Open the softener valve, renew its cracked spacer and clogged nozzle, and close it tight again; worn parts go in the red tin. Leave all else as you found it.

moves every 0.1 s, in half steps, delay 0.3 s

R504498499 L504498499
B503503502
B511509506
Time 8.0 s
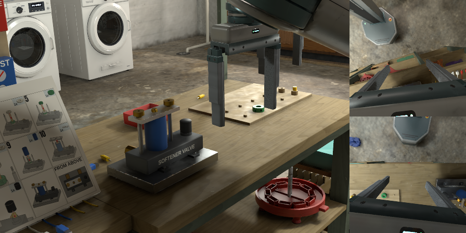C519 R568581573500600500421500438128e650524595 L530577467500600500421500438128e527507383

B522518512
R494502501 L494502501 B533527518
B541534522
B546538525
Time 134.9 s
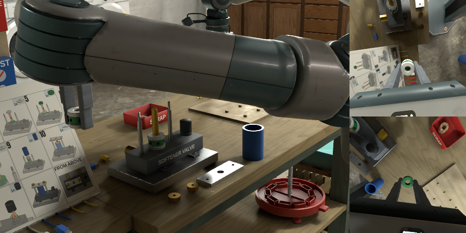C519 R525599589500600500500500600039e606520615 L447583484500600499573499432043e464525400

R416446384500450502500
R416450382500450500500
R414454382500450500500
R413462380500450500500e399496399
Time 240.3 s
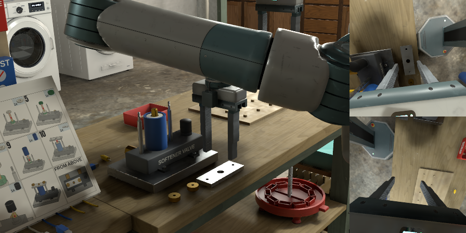C519 R572578602500600500427500568090e653523623 L522621524500600500573500432066e464528467

L501550496500500500500e500532512
hold
L502514498
hold
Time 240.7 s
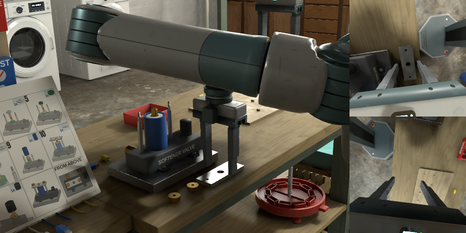C519 R571578602500600500427500568090e653523623 L522631524500600500573500432066e463535469

L500500498500500500460
L500498498500500500460
L500498498500500500460
L500498498500500500490
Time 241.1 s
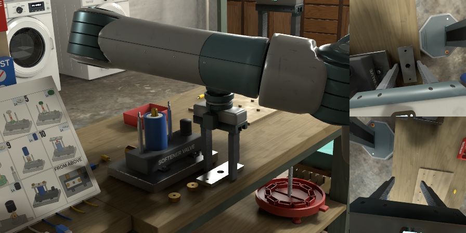C519 R572578602500600500427500568090e653523623 L522634524500600500573500432066e463537470

L500498498500500500490
L501498496500500500490
hold
hold
L500498498
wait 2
L500480498
L500458498
L500422498
L500392498
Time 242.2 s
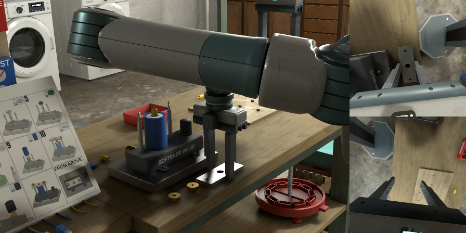C519 R572578602500600500427500568090e653523623 L522634524500600500573500432048e463537470

L498370500e508416469
L492360499e511412463
L481360503e510418457
L466362506e509428453
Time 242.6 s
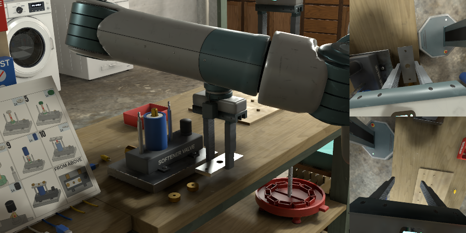C519 R571578602500600500427500568090e653523623 L522625524500600500573500432048e464531468

L453368510e507438450
L439374511e505448450
L420392515e503464454
L401410520
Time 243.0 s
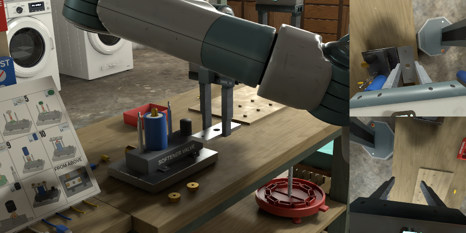C519 R572578602500600500427500568090e653523623 L520604525500600500573500432048e465518462

L383436525
L373460527
L373488527
L383512525
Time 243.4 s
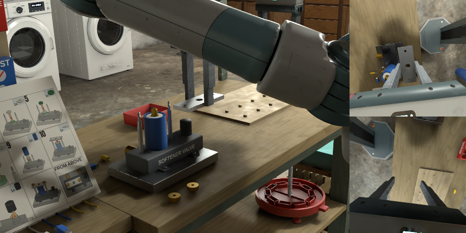C519 R572578602500600500427500568090e653523623 L509586528500600500573500431048e466511454

L415532517e487532502
L449542509e491528504
L479536502e495518505
hold
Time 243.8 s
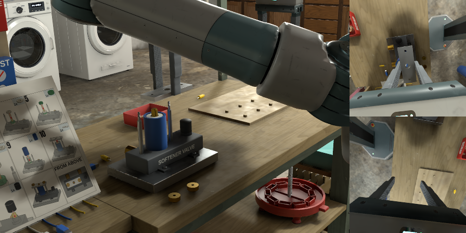C519 R571578602500600500427500568090e653523623 L489582533501600500573499431048e464514451

hold
hold
hold
hold
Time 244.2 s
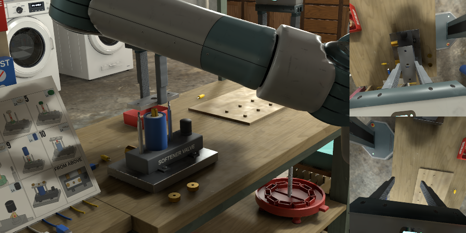C519 R571578602500600500427500568090e653523623 L483588534500600500573500431048e463518451

hold
L501506496
L501514496
L501518496
L500516498
hold
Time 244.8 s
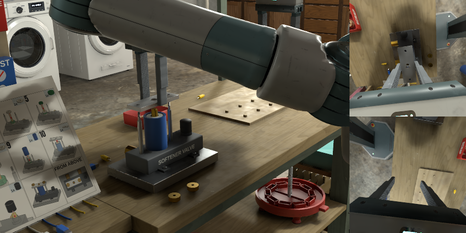C519 R571578602500600500427500568090e653523623 L483589534500600500573500431048e463518451

L500504498
hold
hold
hold
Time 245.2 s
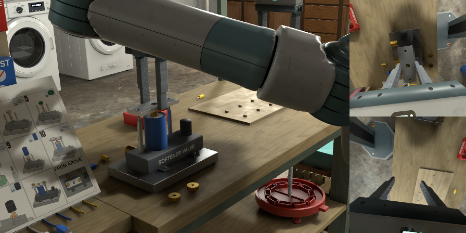C519 R571578602500600500427500568090e653523623 L483591534500600500573500432048e462519451

L500508498
L500518498
L501526496
L501524496
L501516496
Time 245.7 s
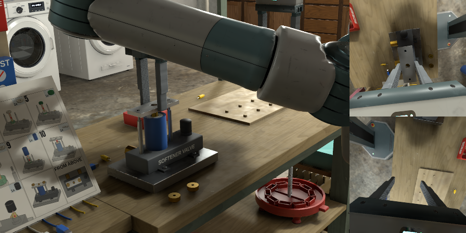C519 R571578602500600500427500568090e653523623 L483592534500600500573500431048e462520451

L501508496500500500516
hold
hold
hold
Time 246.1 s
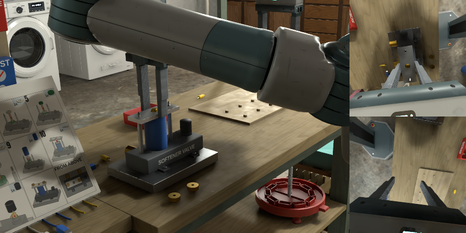C519 R571578602500600500427500568090e653523623 L483596534500600500573500432051e462522451

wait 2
L502478498
L503456496
L505426483502488500500
L511412463500472500482e511450465
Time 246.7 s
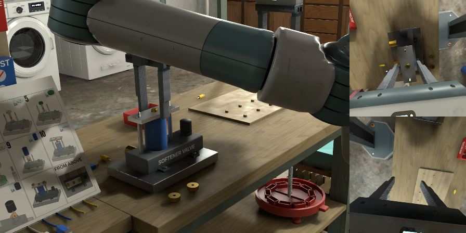C519 R571578602500600500427500568090e653523623 L483596534500600500573500432064e461522451

L520432428500442500500e508452436
L530466396500414500500e504464413
L533508378500394500500e499484398
L534538376500384498500e497498396
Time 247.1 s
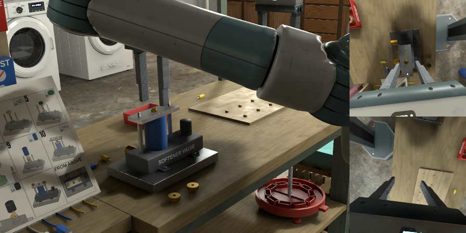C519 R571578602500600500427500568090e653523623 L484586531500600500578500437046e462518449

L531570388500380498500e494514411
L529594402498380498500e491528429
L527612413498380498500e490538445
L525620423498382498500e488546457
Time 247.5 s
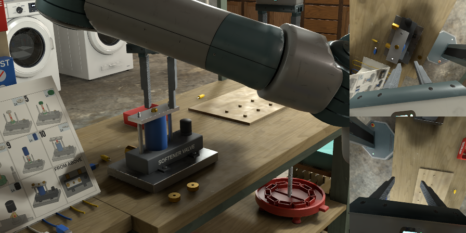C519 R572578602500600500427500568090e653523623 L488587514499600501599501487046e463513434

L521624431500386498500e486554465
L520622439500396498500e486558477
L514606456500424500500
L509584473
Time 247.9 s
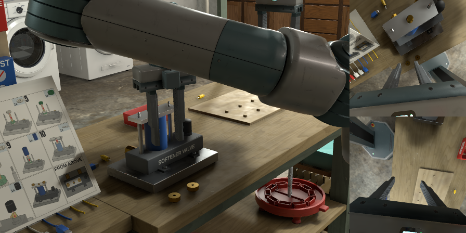C519 R571578602500600500427500568090e653523623 L492604501500600500587500549046e461518424

L506552489500480500500
hold
hold
hold
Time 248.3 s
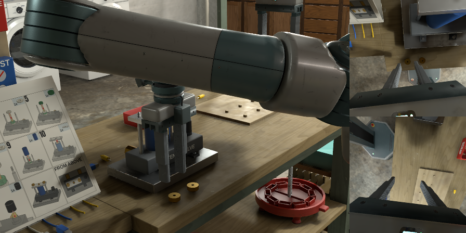C519 R571578602500600500427500568090e653523623 L493620494500600500561500579046e459526420

hold
hold
hold
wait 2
L502498500
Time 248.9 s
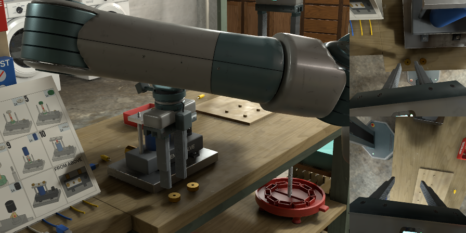C519 R571578602500600500427500568090e653523623 L494623494500600500560500580046e459528421

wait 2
L500514498
L501530496
L501548496
L503556496
L500552498e494526519
L502540498e495518515
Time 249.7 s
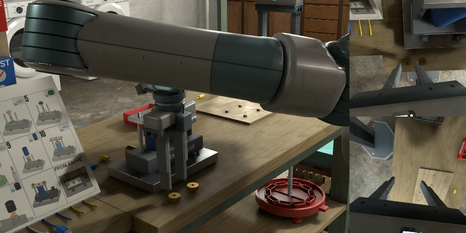C519 R571578602500600500427500568090e653523623 L494624494500600500560500580046e458529421

L502522498e498510510
hold
hold
L500500498500500500460
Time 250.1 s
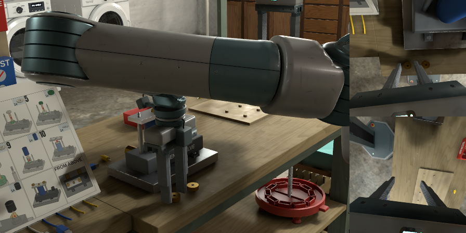C519 R571578602500600500427500568090e653523623 L494632494500600500560500580046e457533424

L500498498500500500460
L500498498500500500460
hold
hold
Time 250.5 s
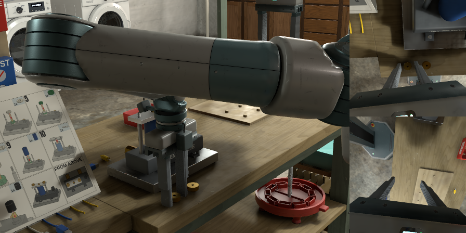C519 R571578602500600500427500568090e653523623 L494634494500600500560500580040e457534424

hold
L502480500500488500500
L500458502500474500500
L494422509500452500500
L488396518500434500500e513442494
L482376531500420500500e518428503
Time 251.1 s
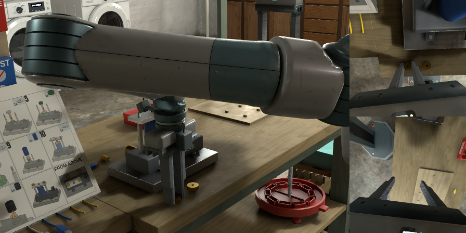C519 R571578602500600500427500568090e653523623 L494633494500600500559500581025e457534424

L476370540498412500500
L471368547498410500500
L468368551498410500500
L468368553500410500500e525424527
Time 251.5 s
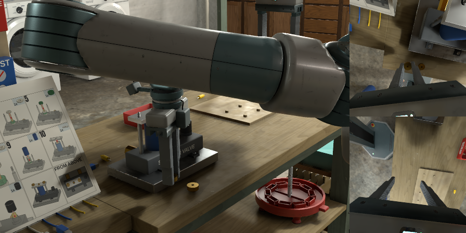C519 R571578602500600500427500568090e653522623 L492620496500600500532500595025e459526422

L465372556500408500500
L459384568500406500500
L451402578500406500500
L442440589500410502500
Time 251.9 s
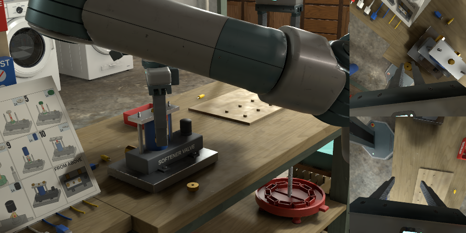C519 R571578602500600500427500568090e653523623 L487600504500600499484501599025e462515424

L442478591500420502500
L456514569502442502500
L474532542502466502500e501506549
L489532516
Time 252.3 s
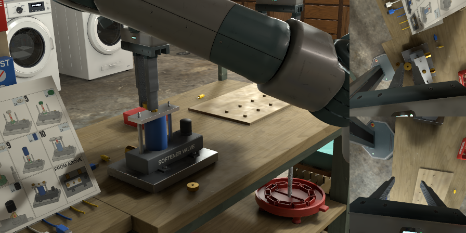C519 R571578602500600500427500568090e653522623 L480584515501600499438501579025e466505432

L495520503502494500500
hold
hold
hold
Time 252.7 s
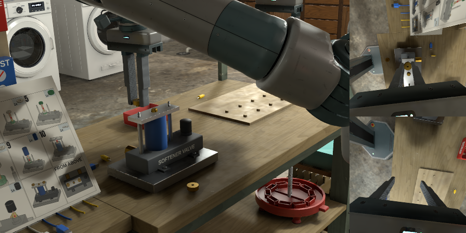C519 R571578602500600500427500568090e653522623 L474587525500600499420501561025e467505441

L500498498
hold
hold
hold
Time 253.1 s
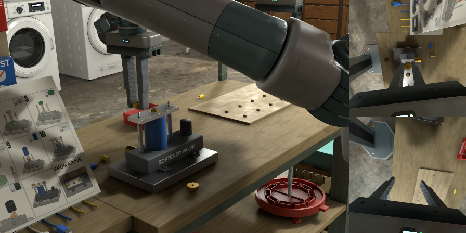C519 R571578602500600500427500568090e653523623 L474588525500600500420500560025e466505441

hold
L503498496
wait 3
L501506496
L500514498
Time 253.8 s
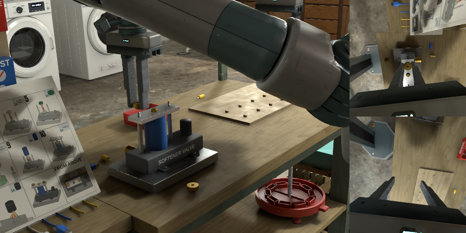C519 R571578602500600500427500568090e653523623 L474588525500600500420500560025e466505441

L500518498
L500516498
hold
hold
hold
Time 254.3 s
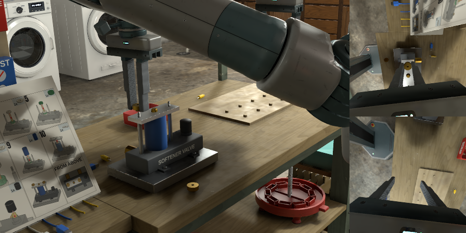C519 R571578602500600500427500568090e653523623 L474590525500600500420500560025e466506441

hold
L502504498
L502508498500502502500
L502510498500516502500
L500506498500538502500
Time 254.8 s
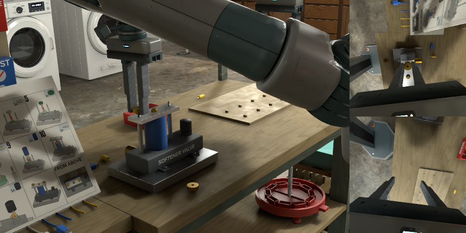C519 R571578602500600500427500568090e653523623 L474591525500600500420500560025e466507441

L500502498500574500500
L500502498500610500500
L500502498500634500500e486532499
L500502498500648500500
